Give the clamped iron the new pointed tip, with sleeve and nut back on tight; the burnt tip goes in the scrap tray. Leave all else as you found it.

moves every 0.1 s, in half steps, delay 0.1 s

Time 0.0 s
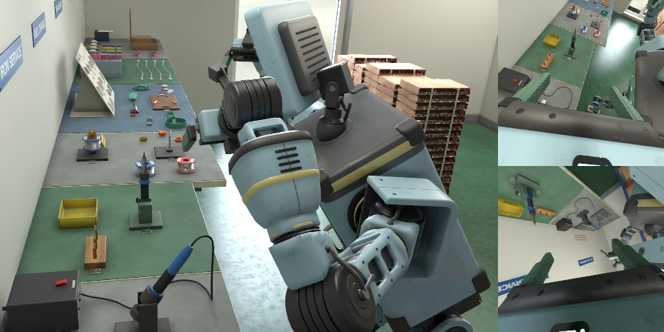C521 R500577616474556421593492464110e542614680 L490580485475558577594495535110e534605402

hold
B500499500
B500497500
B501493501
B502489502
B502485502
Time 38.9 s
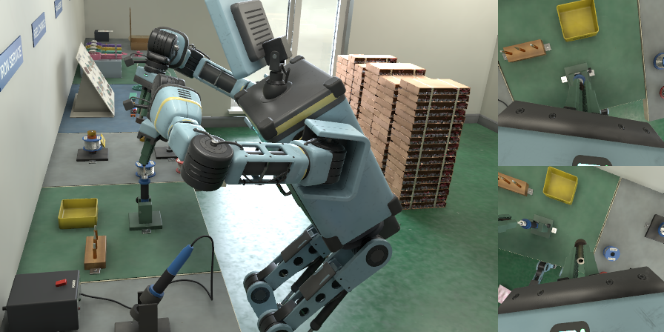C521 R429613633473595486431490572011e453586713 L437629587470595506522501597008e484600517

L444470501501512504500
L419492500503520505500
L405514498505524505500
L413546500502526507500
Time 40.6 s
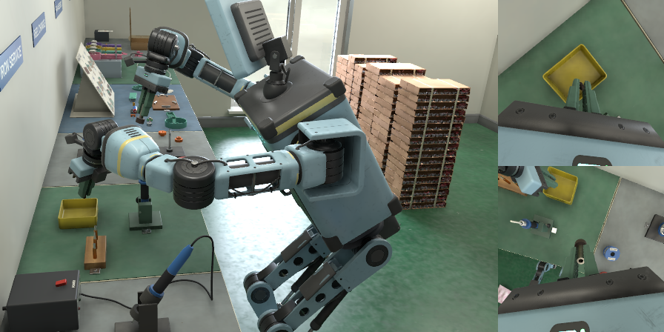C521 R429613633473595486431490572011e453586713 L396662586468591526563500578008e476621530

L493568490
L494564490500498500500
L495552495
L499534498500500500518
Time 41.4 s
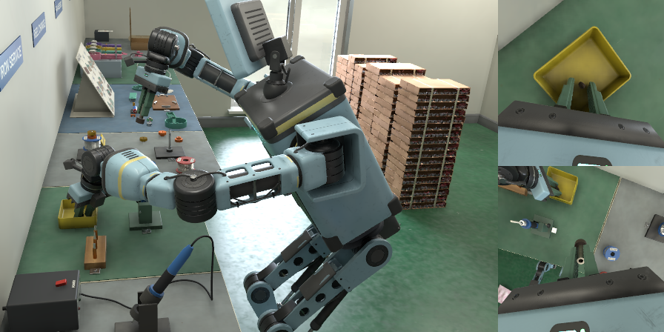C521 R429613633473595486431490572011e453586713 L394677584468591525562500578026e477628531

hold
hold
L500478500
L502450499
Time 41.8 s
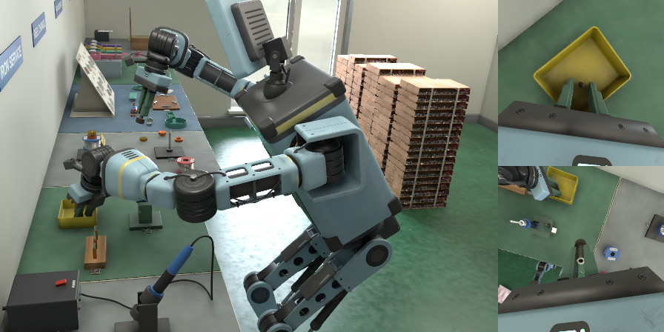C521 R429613633473595486431490572011e453586713 L394677584468591525562500578026e477628531

L505420497
L509412490500498500500
L515432475500488500500
L525462457501476498500
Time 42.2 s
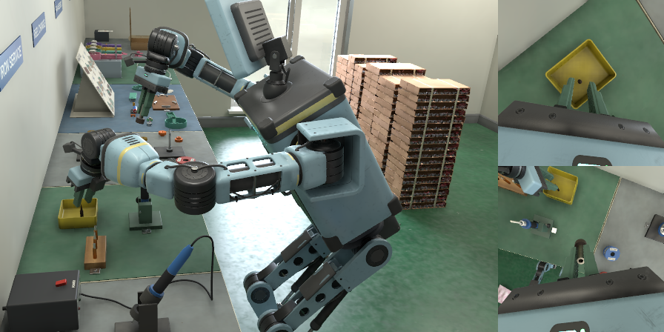C521 R429613633473595486431490572011e453586713 L396660582467591524559500581026e478620527

L530484444501468498500e523484448
L534496439499466498503
L534500439499466496500
L536500438501466496500
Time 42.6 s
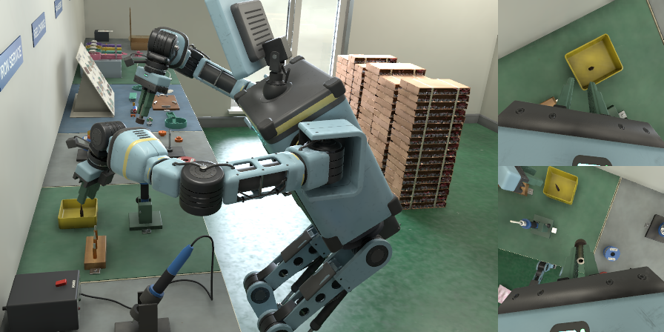C521 R429613633473595486431490572011e453587713 L404658569464592515537500593029e484618515

L536500438501466498500
L536500438499466498500
L534500437499468498500
L534500437501468496500
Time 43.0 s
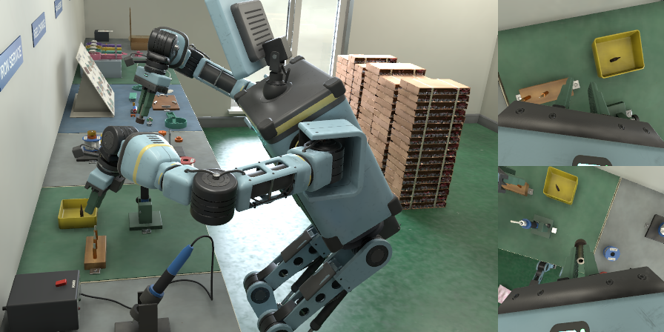C521 R429613633473595486431490572011e453587713 L411657557463593506515500599029e491617506

L536500438501466496500
L535500441499468498500
L528500454499474498500
L517500468501482498500
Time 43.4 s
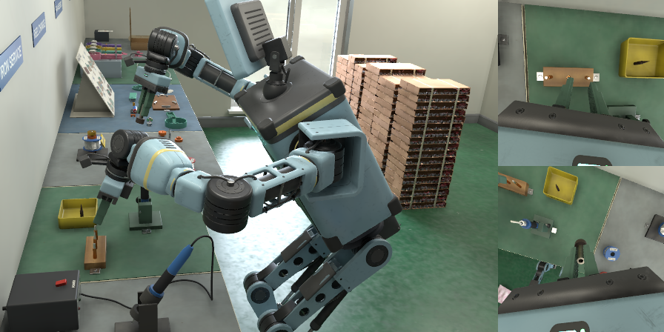C521 R429613633473595486431490572011e453587713 L418657544464593497491500600029e498617499

L509500484
hold
L500500500498500499500
hold
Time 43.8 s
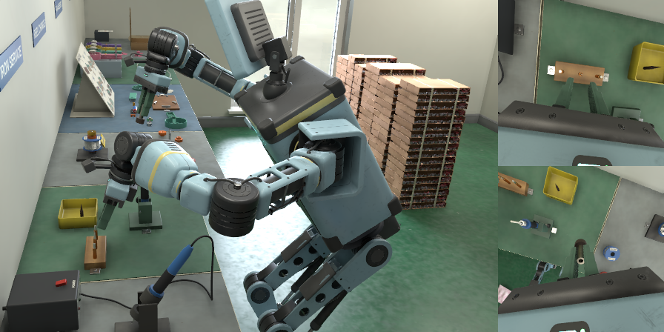C521 R428613633473595486431490572011e453587713 L420657541465593495485500599029e499617498

L500500500500500500500
hold
hold
L492518500501500498500
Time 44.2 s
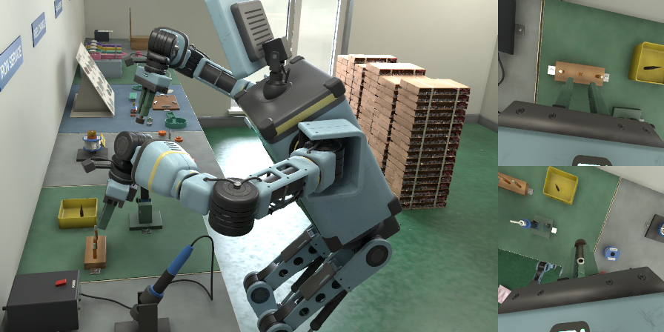C521 R428613633473595486431490572011e453586713 L420657541465593495485500599029e499617498

L484538498499500498495
L480550496499500498500e488512511
L482550497499500498494
L484544498
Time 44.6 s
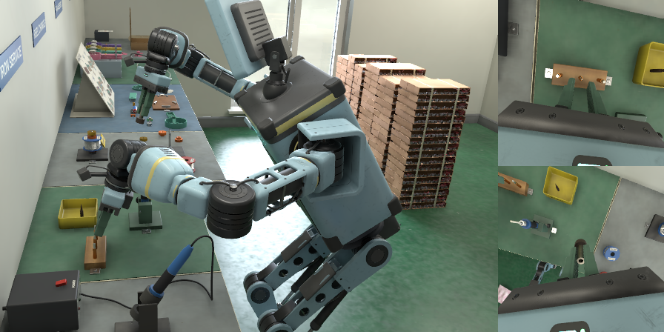C521 R428613633473595486431490572011e453586713 L417665540466594494485501599022e497620500

L488536499
L494520498
hold
hold
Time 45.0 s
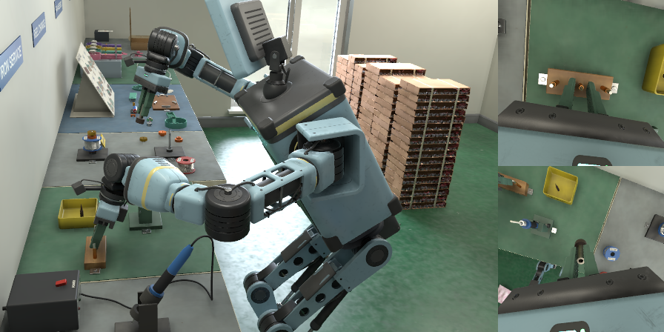C521 R428613633473595486431490572011e453586713 L415672540467594494485501599022e497623501

L500498500500500500478
hold
hold
hold
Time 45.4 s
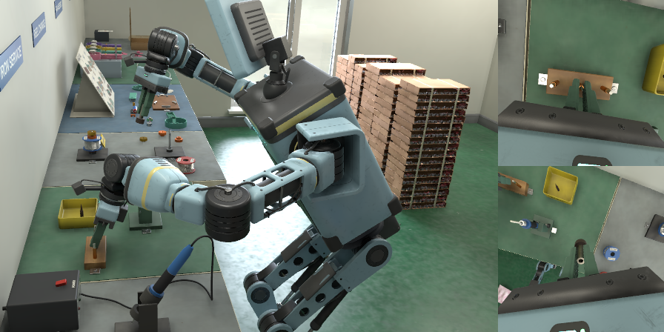C521 R428613633473595486431490572011e453586713 L415672540467594494485501599008e497622501

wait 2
L500478500
L501454504
L511438520500504500500
L520436539500510500500
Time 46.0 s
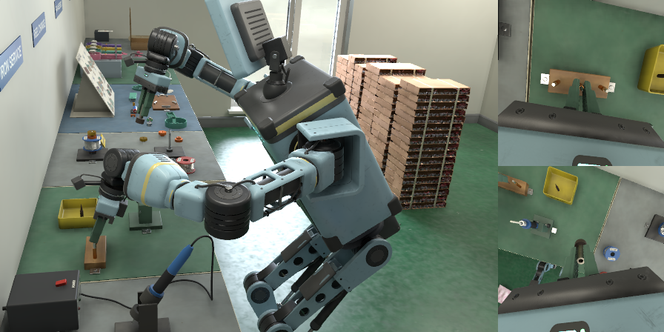C521 R428613633473595486431490572011e453586713 L416663542467594494486501599008e496619501

L528430556500516500500
L533428567498518499500
L536426572498518499500
L536424572500518500500
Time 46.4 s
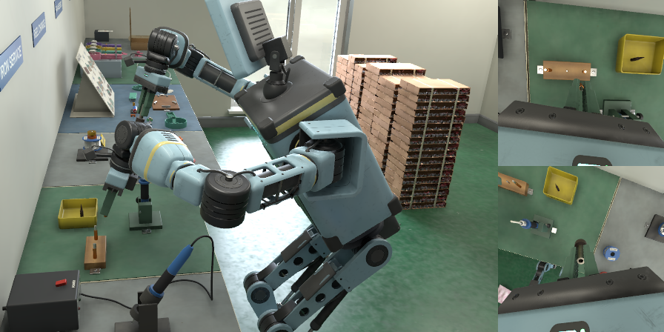C521 R428613633473595486431490572011e453586713 L422647556466594498499502600008e493612503

L536424572500520500500e484458520
L534426570500520500500e483456524
L534428570500520500500e479456531
L536432570500518500500
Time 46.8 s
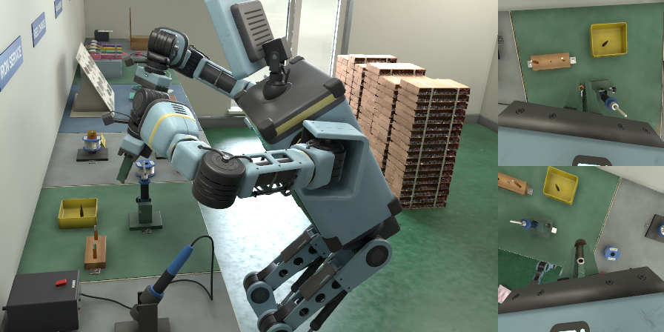C521 R429613633473595486431490572011e453587713 L430631571465594503514502599008e489603509

L533454567500514500500
L529482560500510500500
L522504548
L519514536
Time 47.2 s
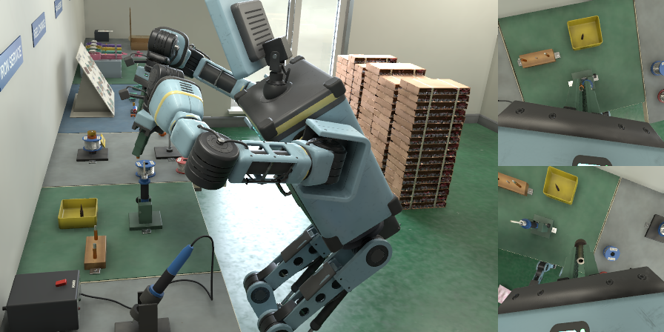C521 R428613633473595486431490572011e453586713 L436625584465594505521502598008e485599516

L511512520501500498500
hold
hold
L500500500
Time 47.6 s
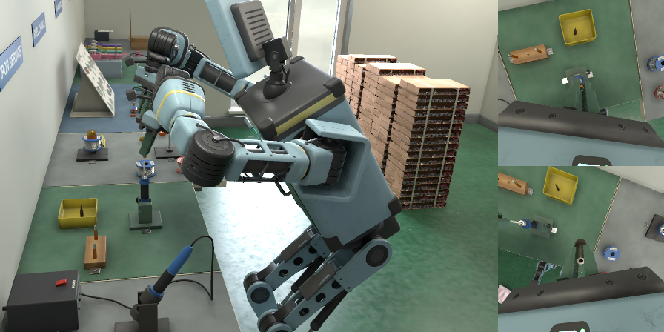C521 R428613633473595486431490572011e453586713 L437627587466594506521502598008e484599517

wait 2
L500502500
L500508500
L498512499
L498510499
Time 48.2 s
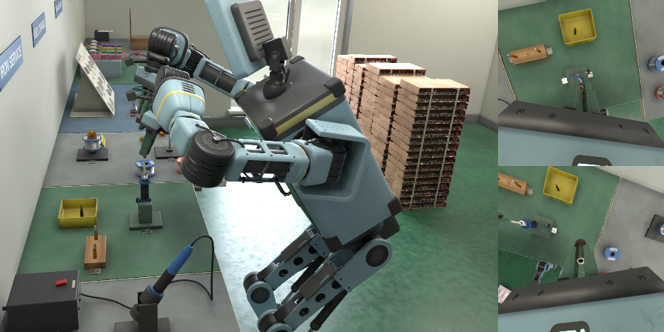C521 R428613633473595486431490572011e453586713 L437628587466594506521502598008e484600517

L500510500
L500510500
L500510500
L500510500
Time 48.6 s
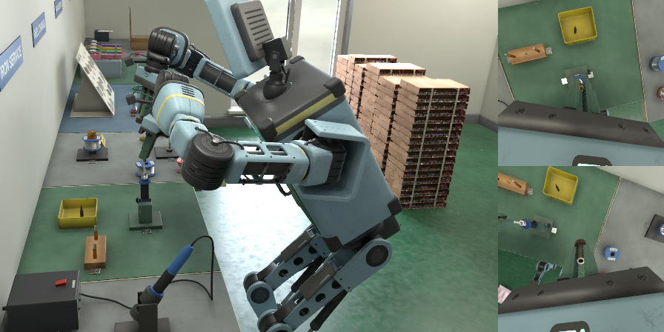C521 R428613633473595486431490572011e453586713 L437630587466594506521502598008e484601516

L500512500
L502512501
L502512501
L502512501
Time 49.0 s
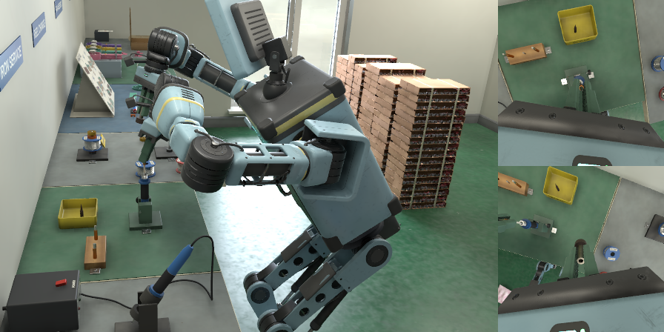C521 R428613633473595486431490572011e453586713 L437632587466594506521502598008e484603516

L502512501
L502510501
L502506501500500500518
hold
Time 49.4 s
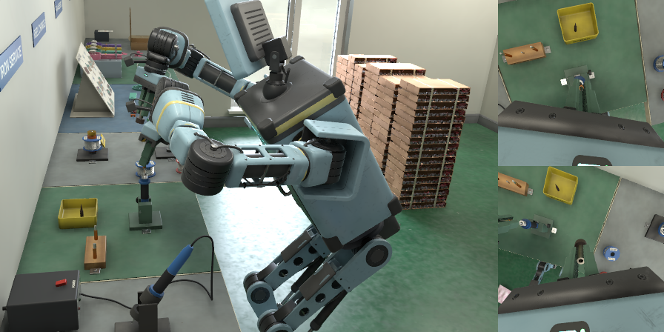C521 R428613633473595486431490572011e453586713 L437635587466594506521502598010e484604516

hold
hold
hold
hold
L504476499
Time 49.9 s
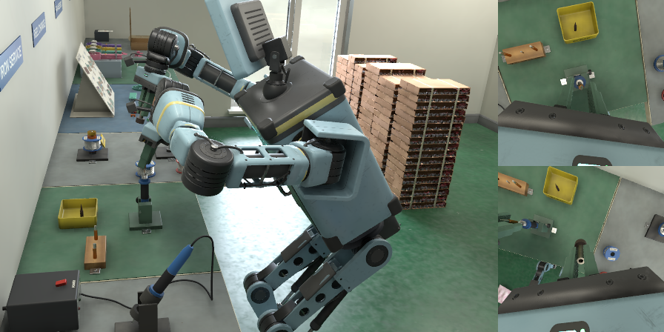C521 R428613633473595486431490572011e453586713 L437635587466594506521502598026e484604516

L511450497
L518428488
R501500496 L524424475500496500504
R505498476503494497500 L530446446500486500500e535462466
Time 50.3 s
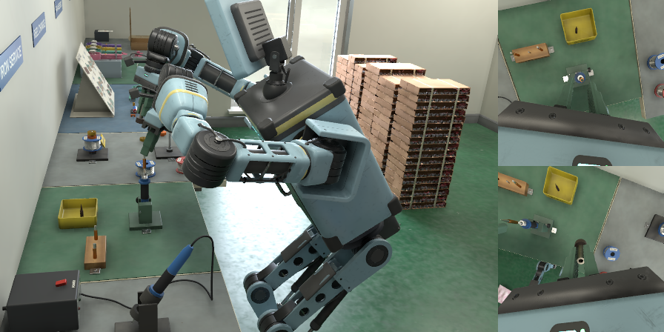C521 R429613632473595486431491571011e453586713 L442619583465594505519502598030e486597515

R511498453507486491500 L534474416500476500503e557468439
R516498430510480488500 L534490402502472499500e565482431
R518498414513474485500 L534494402502474499503e567496434
R519498410513472485500 L533496403501474498500
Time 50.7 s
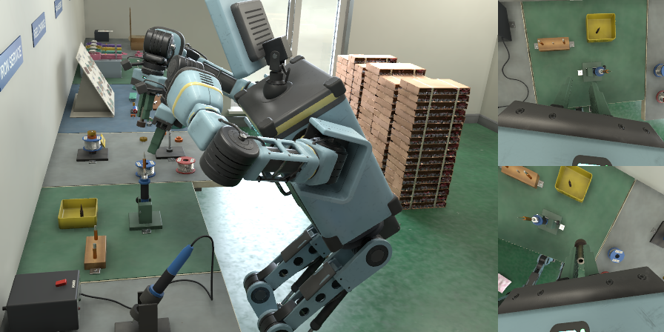C521 R432612619483598490421492560011e450584698 L448617565465594500502501600035e500593501

R519498410513472485500 L533496403500474500503
R519496410513472485500 L533494403500474500500
R519498410512474487500 L532494407501476498500
R515504423509480490500 L525496426501480498500
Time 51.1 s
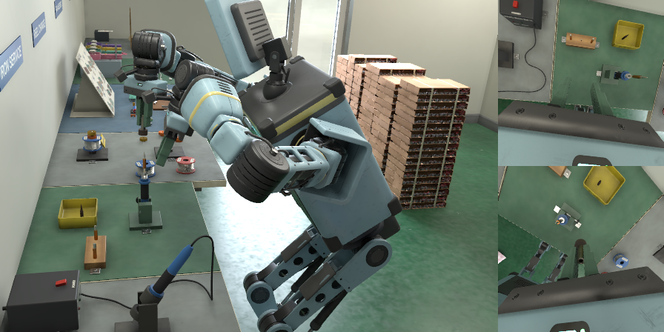C521 R436612599496600498409497542011e450582673 L456616544466594494482500598038e514596490

R513512439504486493500 L518498451500486500500
R507516454501494496500e511500453 L508498477
R506518464
R504510480 L500500500
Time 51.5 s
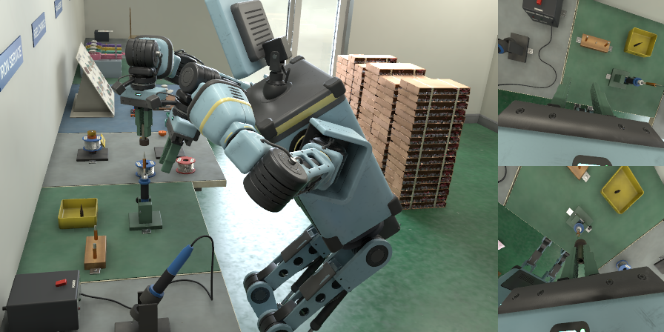C521 R439616587500600500407500536011e452583661 L458616537467594492476500597038e519597487

hold
R498500499
hold
R500500500
hold
L500500500
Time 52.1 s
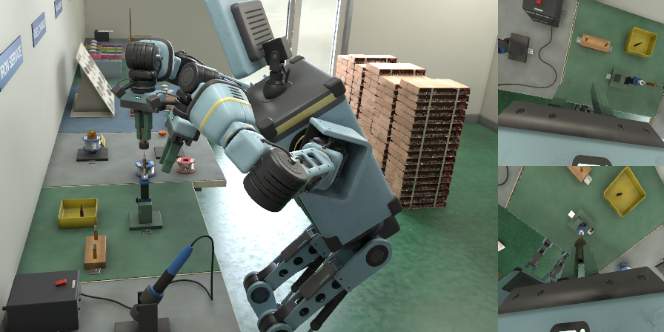C521 R439616587500600500407500536011e452583660 L458616537467594492477500597038e519597487

hold
R500502500
R500520500502500501500
R499538502503500503500
R499546502
R499546502
